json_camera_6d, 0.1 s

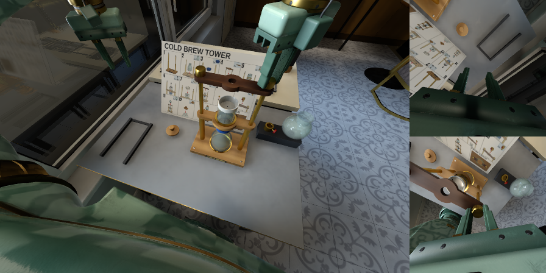R 141 -124 296, -1 55 83, 90 -37 25, 25. L -263 -227 422, 0 55 83, -97 21 -14, 38. Base. Head 22 57. Camera 510, 0 -55 -84
{"right": {"position": [0.141, -0.124, 0.296], "rotation": [-0.443, -0.749, 0.493, 0.896, -0.367, 0.248], "gripper": 0.025}, "left": {"position": [-0.263, -0.227, 0.422], "rotation": [0.252, 0.808, -0.533, -0.968, 0.210, -0.139], "gripper": 0.038}, "base": [0.000, 0.000, 0.000], "head": [0.392, 0.988]}

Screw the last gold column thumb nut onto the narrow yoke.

{"right": {"position": [0.141, -0.124, 0.295], "rotation": [-0.443, -0.748, 0.494, 0.897, -0.367, 0.248], "gripper": 0.038}, "left": {"position": [-0.263, -0.227, 0.421], "rotation": [0.252, 0.808, -0.533, -0.968, 0.210, -0.139], "gripper": 0.038}, "base": [0.000, 0.000, 0.000], "head": [0.392, 0.988]}
